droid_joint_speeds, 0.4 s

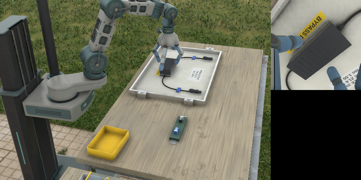R joints -30 -6 17 94 0 69 41, 519 311 60, -1 0 -100, 100 -9 -1, 71, tips 0 -45 157, 124 0 138, 0 45 157, -124 0 138. Torso joints 526. Base. Camera 809 -1336 898, -23 82 -52, 97 25 -4

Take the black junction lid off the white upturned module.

[0.00, 0.00, 0.05, 0.08, 0.00, -0.13, 0.00, 0.64, 0.000, 0.010, 0.000, 0.000, 0.000, 0.000, 0.000, -0.009, 0.000, 0.000, 0.000, 0.000, 0.000, 0.000, 0.000, 0.000]
